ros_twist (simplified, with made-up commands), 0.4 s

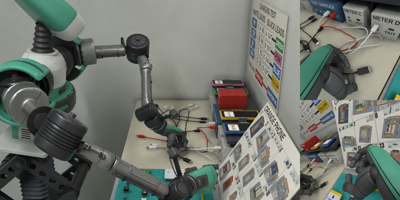R 568 -175 92, -11 92 -36, 98 16 11, 6, tips 17 31 106, 18 62 108, 6 43 74, -10 40 66, -21 39 60. L 513 40 16, 27 -27 -92, -54 -84 8, 7, tips 17 -31 107, 18 -62 107, 6 -43 74, -10 -40 66, -22 -39 59. Base. Camera 503 -1185 714, -8 93 -36, 100 8 -2

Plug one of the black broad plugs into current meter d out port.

right_twist: {linear: {x: 0.000, y: 0.000, z: 0.000}, angular: {x: 0.00, y: 0.00, z: 0.00}}
right_gripper: {position: 0.007}
right_thumb: {thumb_x: 0.000, thumb_y: 0.000, thumb_z: 0.000}
right_index: {index_x: 0.000, index_y: 0.000, index_z: 0.000}
right_middle: {middle_x: 0.000, middle_y: 0.000, middle_z: 0.000}
right_ring: {ring_x: 0.000, ring_y: 0.000, ring_z: 0.000}
right_little: {little_x: 0.000, little_y: 0.000, little_z: 0.000}
left_twist: {linear: {x: 0.003, y: 0.006, z: 0.001}, angular: {x: 0.00, y: 0.00, z: -0.24}}
left_gripper: {position: 0.007}
left_thumb: {thumb_x: 0.000, thumb_y: 0.000, thumb_z: 0.000}
left_index: {index_x: 0.000, index_y: 0.000, index_z: 0.000}
left_middle: {middle_x: 0.000, middle_y: 0.000, middle_z: 0.000}
left_ring: {ring_x: 0.000, ring_y: 0.000, ring_z: 0.000}
left_little: {little_x: 0.000, little_y: 0.000, little_z: 0.000}
cmd_vel: {linear: {x: 0.000, y: 0.000}, angular: {z: 0.000}}
